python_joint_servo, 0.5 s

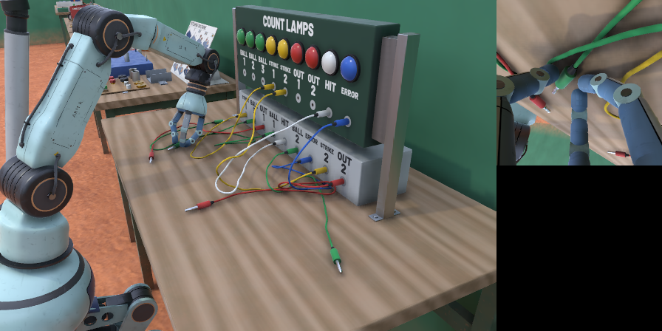R joints -29 17 87 -5 89 88, 378 188 17, -39 -19 -90, 53 -85 -5, 17, tips 0 -31 146, 6 3 146, -10 6 147. Torso joints 18. Base. Camera 113 -923 473, 35 83 -43, 91 -41 -3
arm.servo_j([-0.503, 0.299, 1.524, -0.091, 1.556, 1.537])
arm.gripper.move(0.017)
arm.move_thumb(0.000, -0.031, 0.146)
arm.move_index(0.006, 0.003, 0.146)
arm.move_middle(-0.010, 0.006, 0.147)
torso.move(0.018)
base.move(0.000, 0.000, 0.000)

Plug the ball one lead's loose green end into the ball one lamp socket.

arm.servo_j([-0.508, 0.306, 1.536, -0.093, 1.538, 1.535])
arm.gripper.move(0.000)
arm.move_thumb(0.000, -0.026, 0.147)
arm.move_index(0.000, 0.000, 0.146)
arm.move_middle(-0.003, 0.002, 0.146)
